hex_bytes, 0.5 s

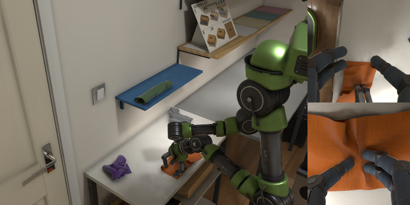R 157 1075 1265, 0 100 0, -60 0 -80, 12, tips 0 -15 145, 12 14 146, -12 14 146. L 93 960 1060, -22 97 13, -84 -26 49, 36, tips 0 27 145, 12 -26 147, -12 -26 146. Camera 1093, 1 50 87, 100 -1 0

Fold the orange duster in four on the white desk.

800800800800800800C378007BB7F78008287F6800847802800800800800800800B6E800800800800800800800800800
